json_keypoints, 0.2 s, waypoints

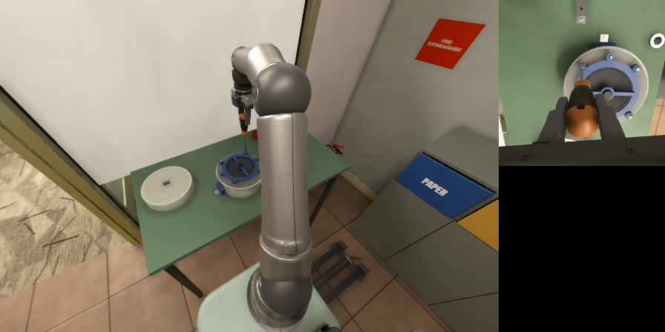R 579 -204 302, 0 0 -100, -99 -10 0, 31. Base. Camera 2 110 723, 59 -34 -73, -50 -86 0
{"arm": {"points": [578.5, -203.3, 421.9, 604.0, -201.1, 302.0, 553.4, -206.4, 301.9]}, "base": [0.0, 0.0, 0.000]}

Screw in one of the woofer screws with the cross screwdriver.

{"arm": {"points": [576.9, -203.9, 421.9, 594.3, -192.1, 302.0, 560.4, -216.2, 301.9]}, "base": [0.0, -0.1, 0.000]}
